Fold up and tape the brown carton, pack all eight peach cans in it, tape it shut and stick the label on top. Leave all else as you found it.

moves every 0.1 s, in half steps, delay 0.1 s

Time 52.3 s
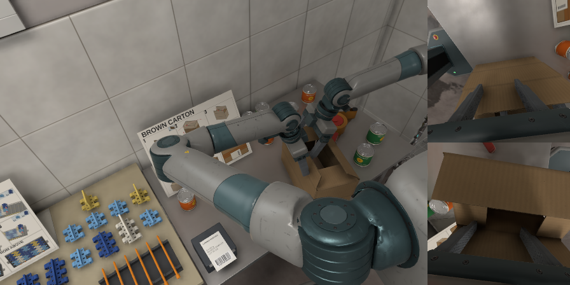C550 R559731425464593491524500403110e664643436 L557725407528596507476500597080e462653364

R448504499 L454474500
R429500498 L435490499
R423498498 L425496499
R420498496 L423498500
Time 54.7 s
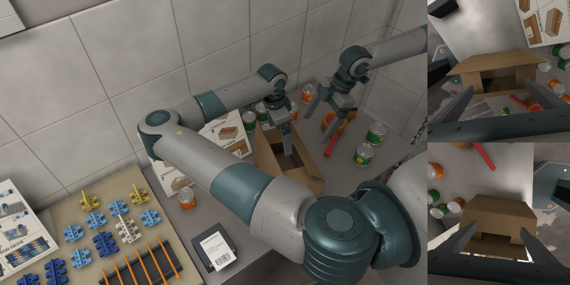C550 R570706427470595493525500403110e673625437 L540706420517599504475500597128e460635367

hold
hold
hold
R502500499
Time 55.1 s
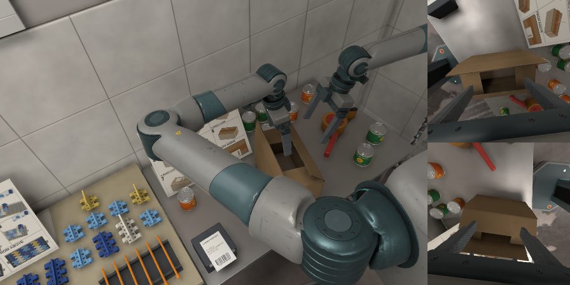C550 R569706427470595493525500403110e673625437 L540706420517599504475500597128e460635367

hold
hold
hold
hold
R476534488500500506500 L488498464502500491460
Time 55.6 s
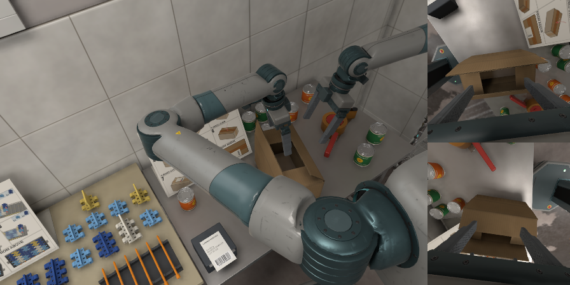C550 R570706428470595493525500403110e673625437 L540706420517599504475500597128e460635367

R451568478497502511500 L476498432504502482460
R435588472497502511500 L465498408506502478473
R431578473498502509500e445564502 L464498410506502478500
R441566480500502506500e449548501 L474498434504502484500
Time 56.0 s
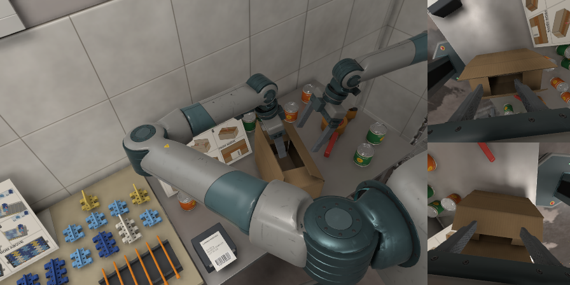C550 R561718425465593491524500403110e667635437 L535706409526596507476499597080e449638353

R455560485
R468558490
R480556493
R491540496
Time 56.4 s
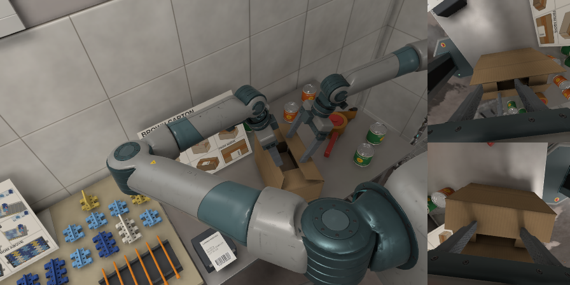C550 R554727423463593491523500403110e660641437 L533706404530595507477500597080e446639348

hold
R499510498
hold
hold
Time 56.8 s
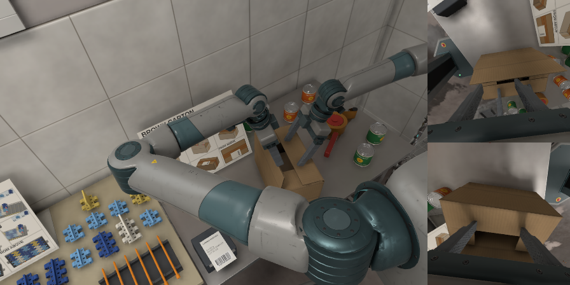C550 R553729423464593491523500403110e659643437 L533706404530595507477500597080e446639348

hold
L505516495
L506532490
L505542488
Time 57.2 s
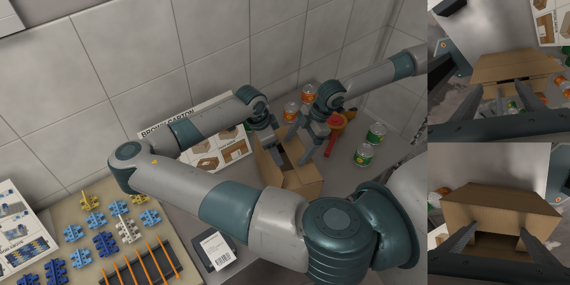C550 R553730423464593491523500403110e659643437 L534709404530595507477500597080e446640348

L506536492
L518528499
L535522507
L550532508500500500500
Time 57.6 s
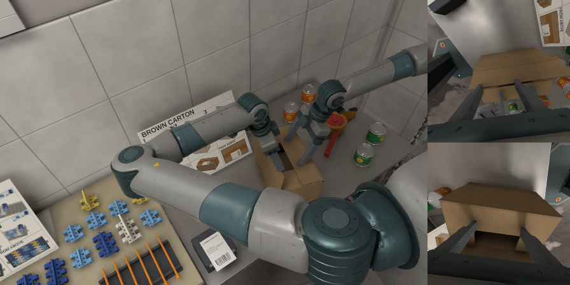C550 R553730423464593492523500403110e659643437 L536713404530595507477500597080e447643349

L558544507
L559560503
L556574500e539546539
L546576494
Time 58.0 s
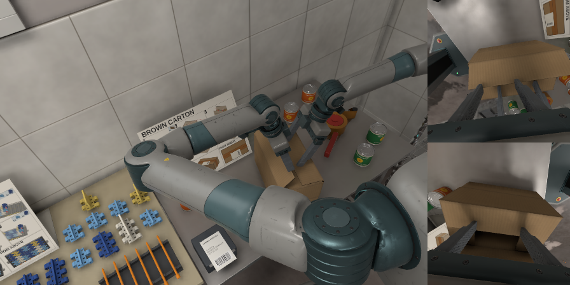C550 R553730422463593491523500403110e659643437 L545719406531595508477500597079e453648355

L539570492499502504500
L536554495
L534544497499500504500
L527528499
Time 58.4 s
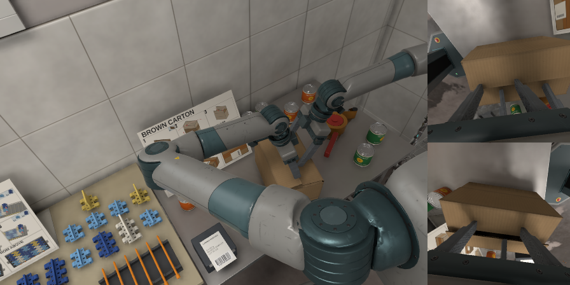C550 R553730423464593491523500403110e659643437 L551728405529595507477500597080e458654359

L518516499
hold
hold
hold
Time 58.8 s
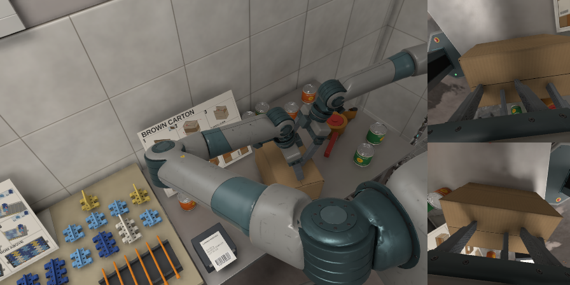C550 R554730423464593492523500403110e659643437 L553730405528596507477500597080e460655361

R533474514500496500460
R566452532500490500460
R604452563501478498460
R621468588503468495487
R629486604502460493500
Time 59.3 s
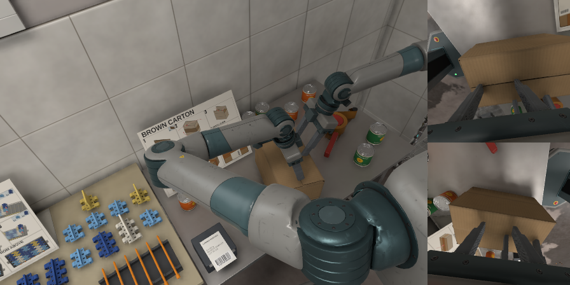C550 R564724429465593489530500405060e671638436 L553730405529596507477500597080e460655361

R629496613502458493500e571482487 L501504498
R630498615502456493500e560488486
R629502613505456495500e548496487
R626518609505452495500e530508490
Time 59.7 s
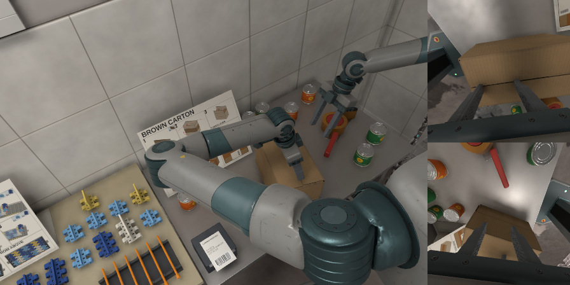C550 R585723447472594483551500414060e683636433 L553730405529596507477500597080e459655361

R618546601507450494500e511526493
R594588581507450494500e483548498
R569624556507450494500e461566500
R542640532507454494500e446576500
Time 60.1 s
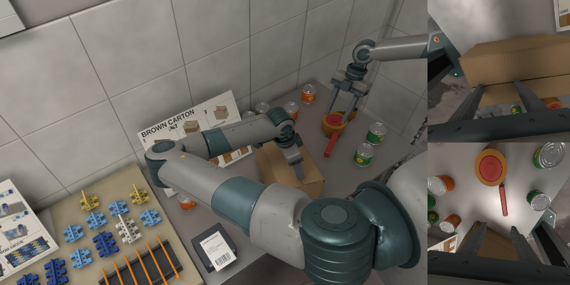C550 R603732463479595479573500431060e683641433 L553730405528596507477500597080e459655361

R527634518507462494500e444574498
R512594507505474497500e458552497
hold
hold
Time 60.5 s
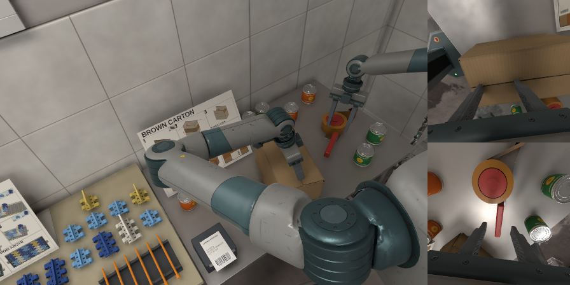C550 R608751466486596477585500447060e677651432 L553730405529596507477500597080e459655361

hold
hold
hold
hold
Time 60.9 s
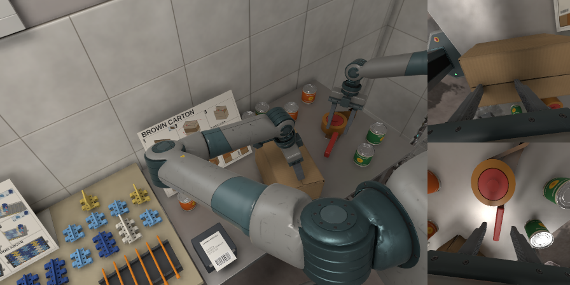C550 R608752466486597478586500448060e677651432 L553730405529596507477500597080e459655361

hold
R497498497
hold
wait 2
R499498498
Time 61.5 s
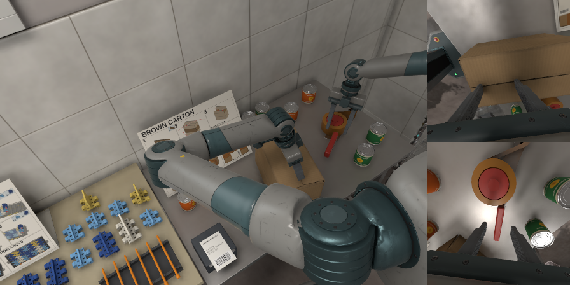C550 R607752466486596478586500448060e676651432 L553730405529596507477500597080e459655361

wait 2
R499536498
R499570496
R498596494500498500500
R499592496502498499500
R499580496
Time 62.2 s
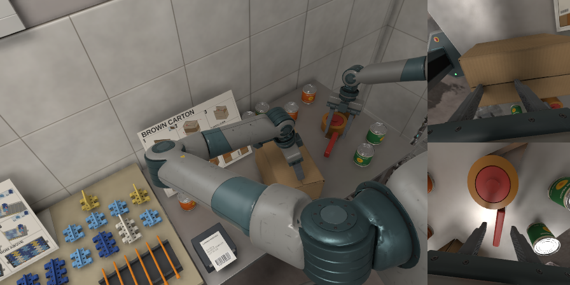C550 R607763466486596477586500449060e671659431 L553730405529596507477500597080e459655361

R501564498e464540491
R501542498
hold
hold
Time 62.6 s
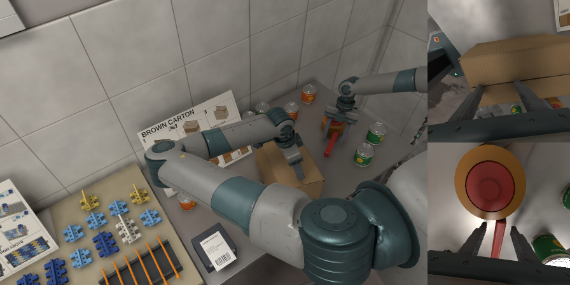C550 R607773466487597478586500449060e668664430 L553730405529596507477500597080e459655361

R499500498500500500460
R499498498500500500460
R499498498500500500460
R499498498500500500478
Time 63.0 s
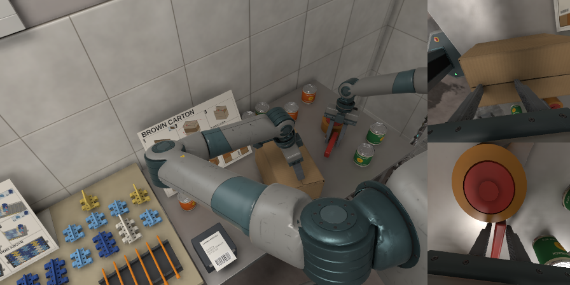C550 R607774466487597478586500449022e668664430 L553730405529596507477500597080e459655361

hold
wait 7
R481450499491506506500
R458402497481512513500
R425364499467522525500
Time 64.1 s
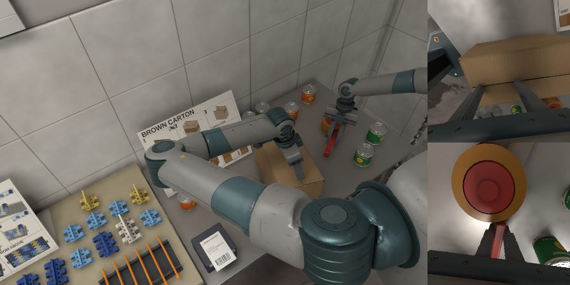C550 R606771466485596475585500448022e668663430 L553730405529596507477500597080e459655361

R402354499459528534500e464480514
R386358501453532540500e443492511
R376360502450534544500
R377362504453534548500
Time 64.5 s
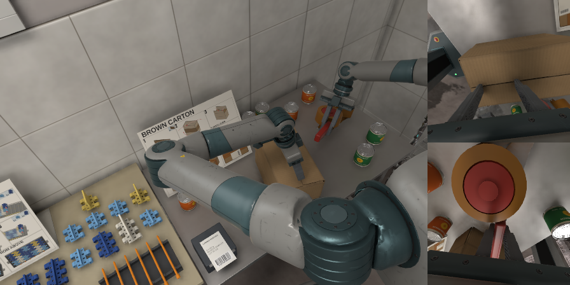C550 R590749466463583458576501435022e662660432 L553730405529596507477500597080e459655361

R377362504453534550500
R380360507456534553500
R380360509459536554500
R381360511461536556500
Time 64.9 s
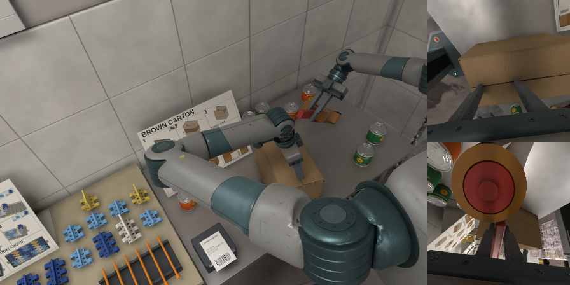C550 R570727467434555449562501422022e655664431 L553730405529596507477500597080e459655361

R383360512463536557500e474548480
R390364513467534556500e472558474
R398374513473532555500e467566469
R412386513478528549500e464564466
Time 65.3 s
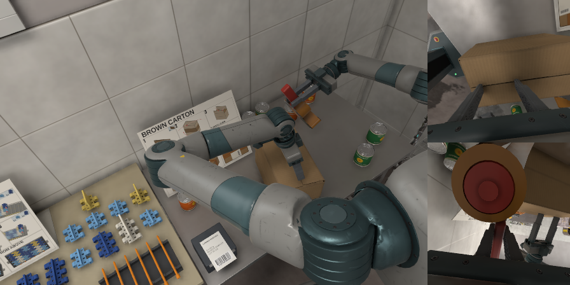C550 R551705469413521456546501411022e652672427 L553730405529596507477500597080e459655361

R421396513481526546500e458560466
R429404513483524544500e450556461
R432414510484524541500e447554462
R442448501487522537500
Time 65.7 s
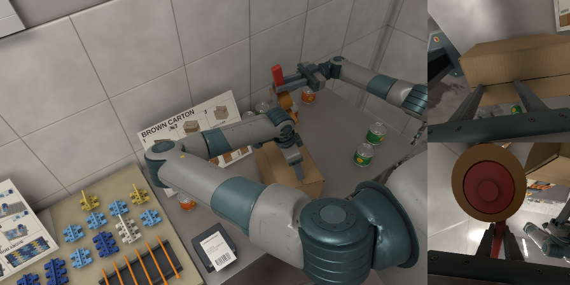C550 R538689472406493468532501405022e646682421 L553730405529596507477500597080e459655361

R454488490490518532500
R474528474493512520500e458560449
R492548461e476556450
R505542455e500548461
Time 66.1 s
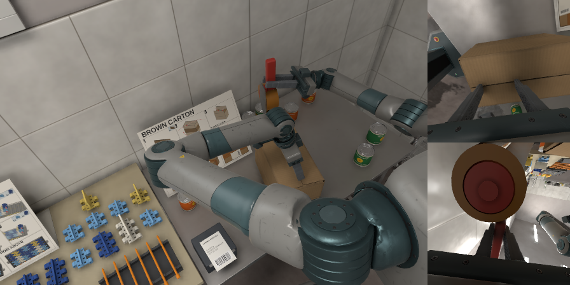C550 R531686471406476477524500403022e641689416 L553730405529595507477500597080e459655361

R510522458e515534471
R511504464501500502500e520524480
R510498468e519518485
R506498476
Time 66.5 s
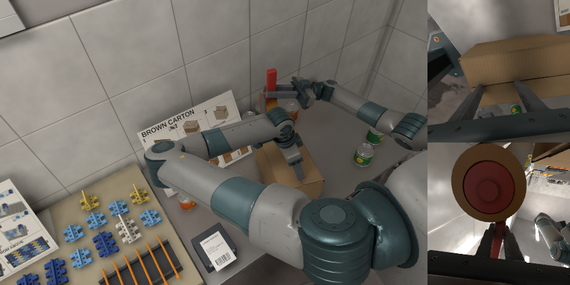C550 R532691465406474478522502402022e644698409 L553730405529596507477500597080e459655361

hold
hold
hold
hold
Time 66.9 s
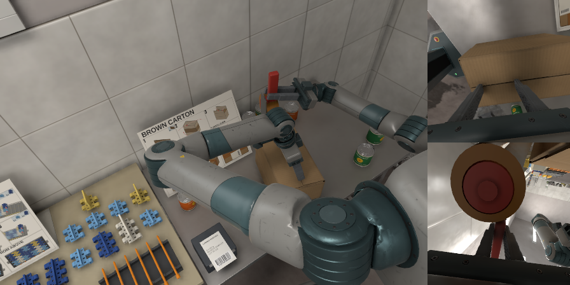C550 R532691463406474478522504403022e645698408 L553730405529596507477500597080e459655361

R500474494
R500452494
R501434496
R501432496
R502438493
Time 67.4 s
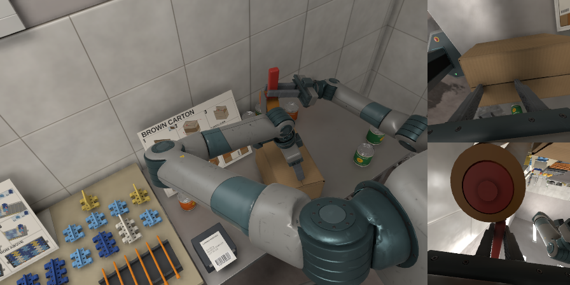C550 R532685463406474478522504403022e647698409 L553730405529596507477500597080e459655361

R501448487
R505466478e521500501
R506484467e527510491
R510500454496500501500e530520482
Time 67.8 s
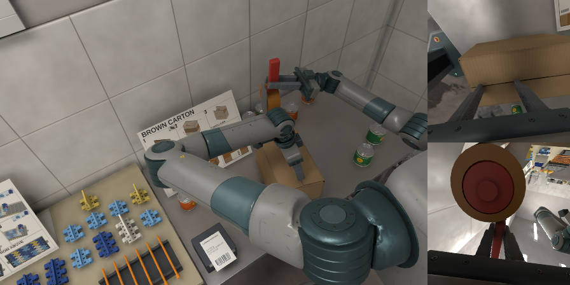C550 R532677461406474478522503402022e650698409 L553730405529595507477500597080e459655361

R513508441496498499500
R516508427500498500500
R520510418498498499500
R520508412498498499500
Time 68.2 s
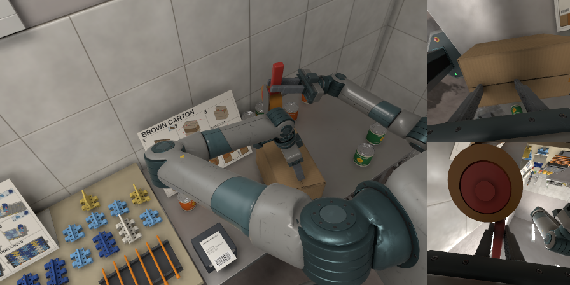C550 R534677453406474477521508403024e656702405 L553730405529596507477500597080e459655361

R520506410496498499500
R517504417496498501500e542530462
R516502421496498501500
R514500428498498501500
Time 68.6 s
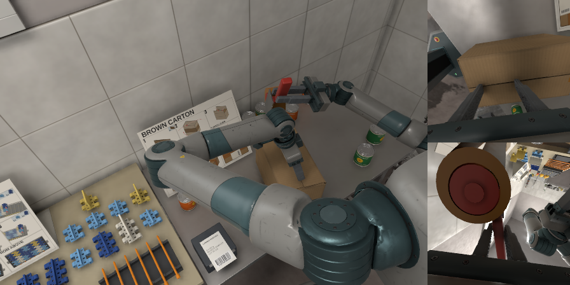C550 R537677441406475476521514403028e663707399 L553730405529596507477500597079e459655361

R514502430500496500500 L498502501500500500511
R512506437500496500500 L488494495501500496500
R512512445506498500500 L472484489504502491500
R511514456509500502500 L437484480503502489500
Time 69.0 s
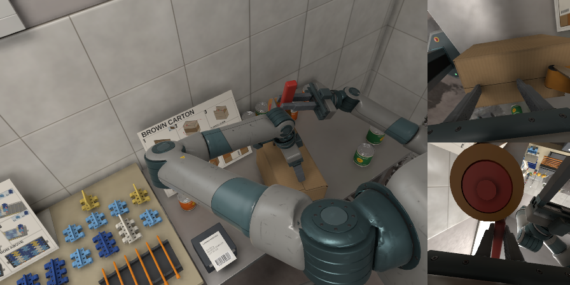C550 R539676430407474474522518404021e668710394 L552730404530595507477500597090e458655358

R510514458508500500500 L411488476
R508514461508498500500 L413502477
R509514463506498500500e517506485 L438510483
R512516453509498502500 L469516492
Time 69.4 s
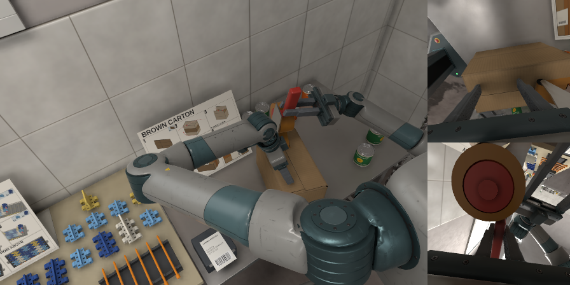C550 R541676424407475473521524405022e670711391 L540729401534594508478500598090e448653346

R516520444513500503500 L487514497
R520524428515500502500
R522528418517500502500 L498508499
R520530412517498502500e535520451
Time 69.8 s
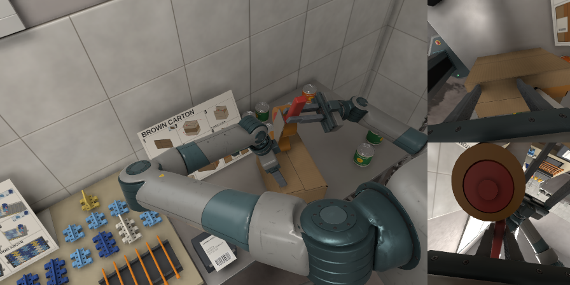C550 R543677415408475470520534408022e674714386 L537730401534594508478500598090e448653344

R520532410515498500500e537518451
R520532410513498501500e539518450 L499508498
R521532409513498501500
R523532409511498501500
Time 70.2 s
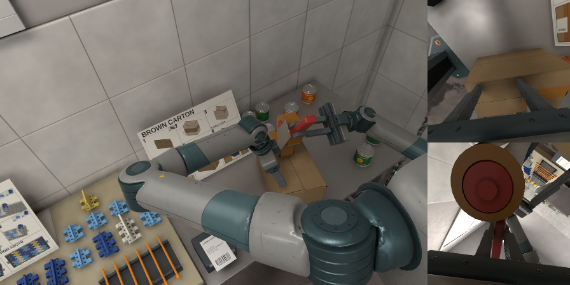C550 R546679402409476467519546414022e677716381 L537730401534594508478500598090e448653344

R523530409511498501500
R521530409511500501500
R521528409511500501500e538510447
R521528409511500501500
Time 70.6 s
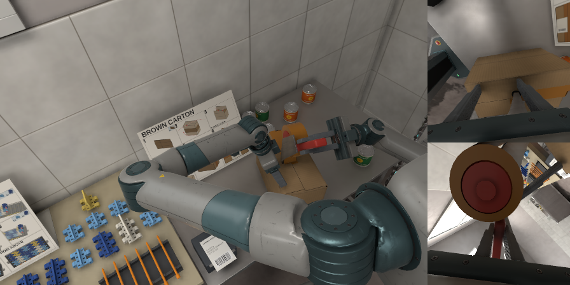C550 R550682386409478464517559421022e684719370 L537730401534594508478500598090e448653344

R521526409511498501500
R523526407513498501500
R521524408513498501500
R521524408515498502500
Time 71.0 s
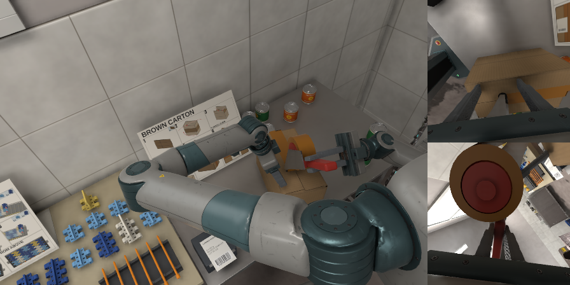C550 R553686372410480462516568428022e689720362 L537730401534594508478500598090e448653344

R521522409515498502500
R521520416515498502500e531500452
R519518425513500503500e530498457
R517518431511500503500
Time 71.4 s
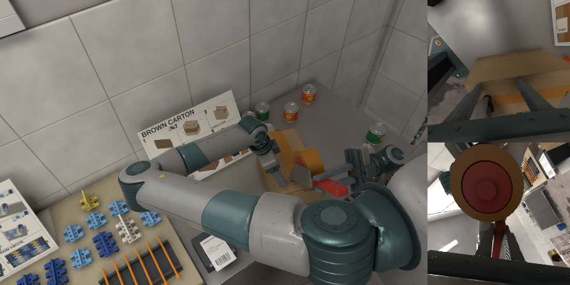C550 R556689358410483459514575436022e694721354 L537730401534594508478500598090e448653344

R514518436511500501500
R514518443509498502500
R511518449
R509524464502498501500
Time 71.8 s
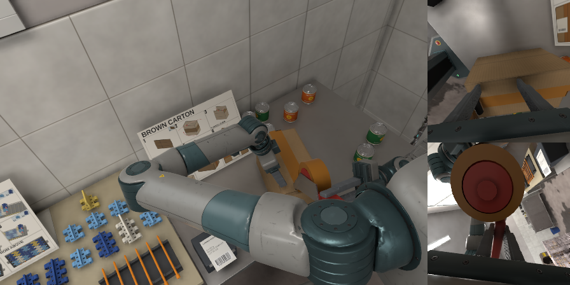C550 R558692348410485458513581442022e697720348 L537730401534594508478500598090e448653344

R505528478
R500530500
R496530518491500496500
R495534528
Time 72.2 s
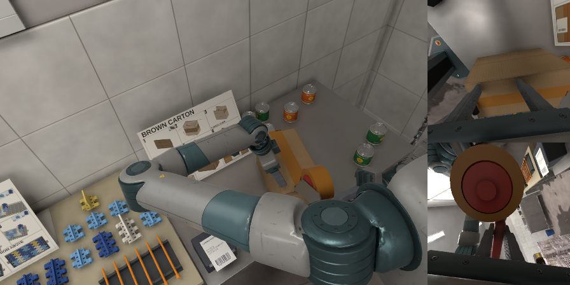C550 R559695344411485457512584447023e697721345 L537730401534594508478500598090e448653344

R494536531484500496500
R496544524482500494500
R496544518480500495500
R499538511
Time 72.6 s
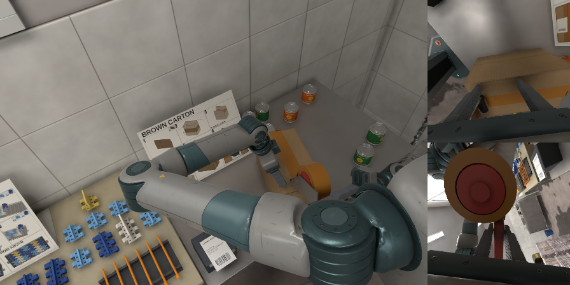C550 R558700349411485457512584447026e696721345 L537730401534594508478500598090e448653344

hold
hold
hold
hold
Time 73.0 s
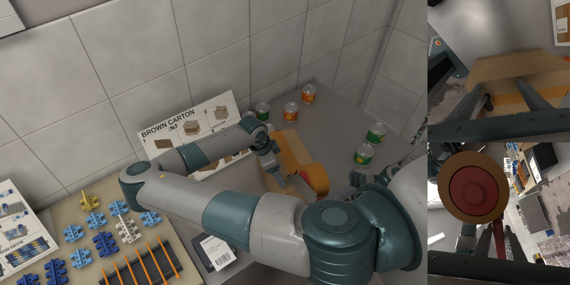C550 R558703349411485457512583446029e696722344 L537730401534594508478500598090e448653344

R501486502
R500466500
R500448500484500496500
R501440496
R503448489
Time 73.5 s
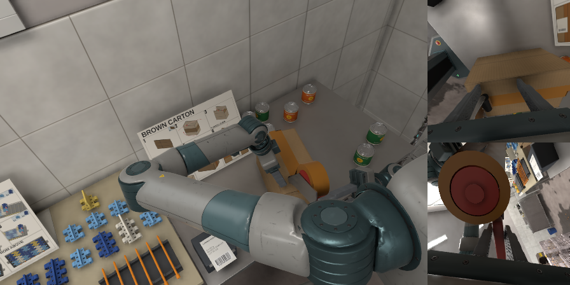C550 R558698350411485458513580442027e696721347 L537730401534594508478500598090e448653344

R506462478498500501500e510494508
R508482467e514494492
R510498460500500500500
R509512464500500500500
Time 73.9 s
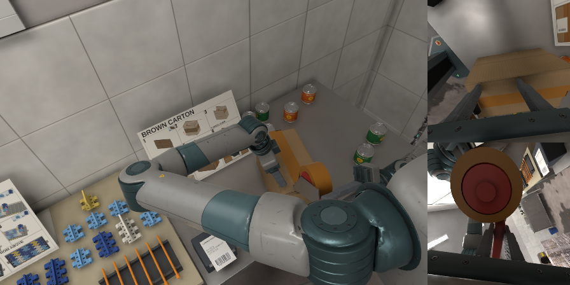C550 R559692346411485458513581443022e698720347 L537730401534594508478500598090e448653344

R509520471
R502524491
R499520511
R495514526
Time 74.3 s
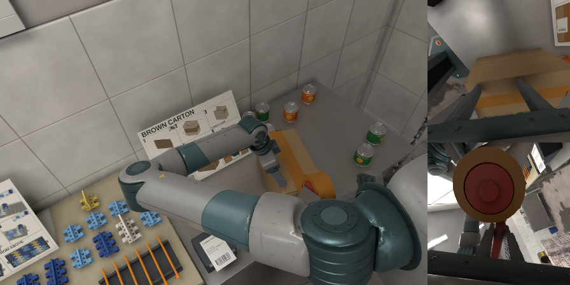C550 R560696342410485458514580442022e699720343 L537730401534594508478500598090e448653344

R492514533504500501500
R493516535
R494524531507500502500
R495532526505502503500
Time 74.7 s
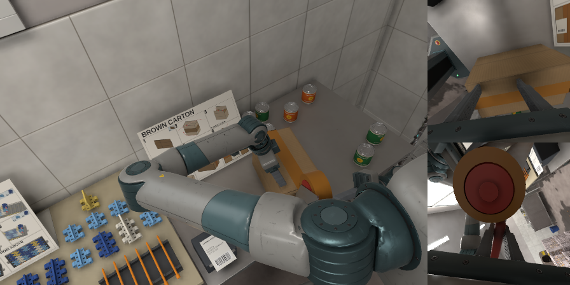C550 R559698346411484458515578440022e697721345 L537730401534594508477500597090e448653344

R495536520505502503500
R497526513
hold
hold
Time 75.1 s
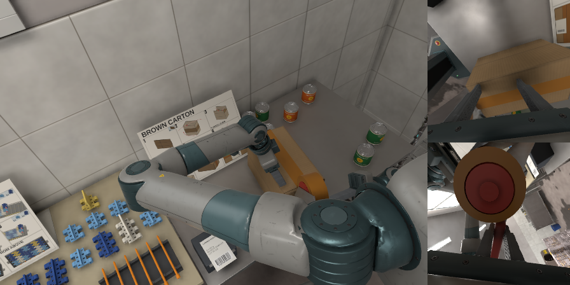C550 R558704349411483458515576437022e696721343 L536730401534594508478500597090e448653345

hold
R500498506
hold
R498492515504502501500
R494478531491504498500
R489466544481504497500
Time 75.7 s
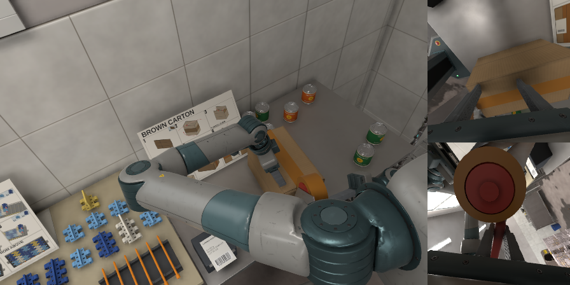C550 R558704350411483458516575436022e696721344 L536730401534594508478500597090e448653345

R489458553474502496500
R491456537474502496500
R500458508479502497500
R503444489483504498500e514492513
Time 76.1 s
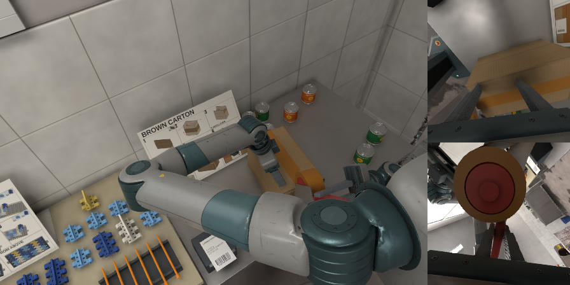C550 R557699356410481461519563425022e695721348 L536730401534594508478500597090e448653345

R504420484485502498500e517488533
R503398495485500498500
R501388504487500499500
R502406506489500499500
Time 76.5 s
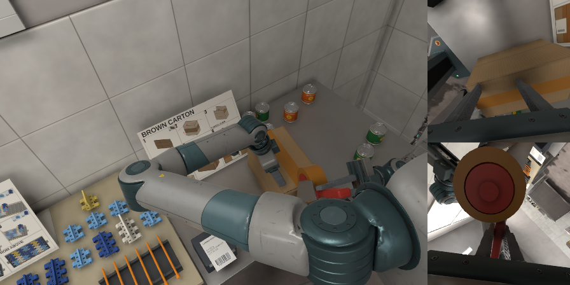C550 R557686355409479465519554418022e697719355 L537730401534594508478500597090e448653344

R501440502
R502472499
hold
hold
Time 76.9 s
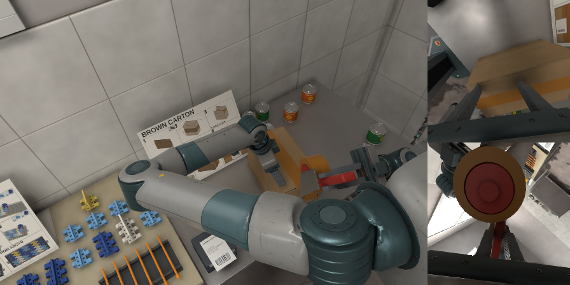C550 R557677356409478466519550416022e697717360 L536730401534594508478500597090e448653344

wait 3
R501498498
hold
hold
R521492540496500499500 L473476491499500502500
R541486584489500499500 L439446489499500504500
R557482621485500498500 L401424495498500509500e459430453
